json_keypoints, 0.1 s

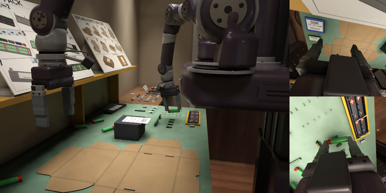R 241 -519 67, -22 -2 -98, -95 25 20, 64. L 441 205 220, 0 0 -100, 0 -100 0, 94. Base. Camera 95 670 384, 24 -95 -21, -97 -25 1
{"right": {"points": [266.9, -515.6, 184.2, 280.7, -529.1, 58.6, 201.5, -507.9, 75.5]}, "left": {"points": [441.3, 204.9, 340.2, 441.0, 147.9, 220.2, 441.0, 261.9, 220.2]}, "base": [0.0, 0.0, 0.000]}

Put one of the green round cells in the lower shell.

{"right": {"points": [222.8, -538.3, 183.4, 232.6, -557.9, 59.8, 174.6, -513.4, 70.2]}, "left": {"points": [441.1, 205.2, 340.2, 441.0, 148.2, 220.2, 441.0, 262.2, 220.2]}}
